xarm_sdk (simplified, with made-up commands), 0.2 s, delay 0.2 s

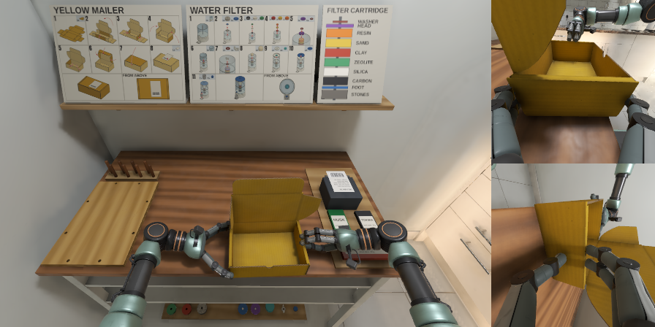R 486 -194 919, 13 92 -37, -2 38 92, 28, tips 0 -19 146, 12 27 148, -12 25 148. L 480 44 899, 0 -96 -28, -100 0 0, 126, tips 0 83 140, 12 -82 141, -12 -81 141. Base. Head 0 41. Camera 135 0 1563, 75 0 -66, 0 -100 0
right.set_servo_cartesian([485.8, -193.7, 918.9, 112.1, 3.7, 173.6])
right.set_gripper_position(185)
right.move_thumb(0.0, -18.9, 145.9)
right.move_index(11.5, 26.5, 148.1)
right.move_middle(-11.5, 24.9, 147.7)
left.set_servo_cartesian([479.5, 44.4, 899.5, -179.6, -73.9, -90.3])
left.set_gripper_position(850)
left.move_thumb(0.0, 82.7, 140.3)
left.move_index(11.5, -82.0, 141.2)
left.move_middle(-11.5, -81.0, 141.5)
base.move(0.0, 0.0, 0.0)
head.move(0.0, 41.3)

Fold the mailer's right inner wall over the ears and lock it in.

right.set_servo_cartesian([485.3, -191.6, 911.1, 113.2, 3.3, 173.7])
right.set_gripper_position(68)
right.move_thumb(0.0, -18.6, 145.9)
right.move_index(11.5, 4.9, 143.1)
right.move_middle(-11.5, 8.0, 144.7)
left.set_servo_cartesian([479.2, 42.3, 899.6, -179.6, -73.9, -91.0])
left.move_thumb(0.0, 55.0, 149.4)
left.move_index(11.5, -56.6, 149.9)
left.move_middle(-11.5, -56.0, 149.5)
base.move(0.1, -0.1, 0.0)
